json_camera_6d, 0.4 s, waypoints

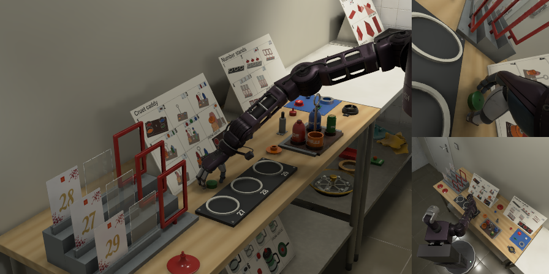R 21 148 1814, -5 82 57, -91 19 -36, 50, tips 13 8 105, 20 71 106, 6 70 106, -8 34 55, -18 32 50. Base. Camera 926, -2 -90 -43
{"arm": {"position": [0.021, 0.148, 1.814], "rotation": [0.407, 0.535, -0.740, -0.912, 0.195, -0.360], "gripper": 0.050, "thumb": [0.013, 0.008, 0.105], "index": [0.020, 0.071, 0.106], "middle": [0.006, 0.070, 0.106], "ring": [-0.008, 0.034, 0.055], "little": [-0.018, 0.032, 0.050]}, "base": [0.000, 0.000, 0.000]}

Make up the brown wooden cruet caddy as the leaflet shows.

{"arm": {"position": [0.021, 0.147, 1.814], "rotation": [0.413, 0.529, -0.742, -0.910, 0.197, -0.365], "gripper": 0.028, "thumb": [0.013, 0.019, 0.105], "index": [0.020, 0.060, 0.106], "middle": [0.006, 0.058, 0.106], "ring": [-0.008, 0.034, 0.055], "little": [-0.017, 0.032, 0.050]}, "base": [0.000, 0.000, 0.001]}
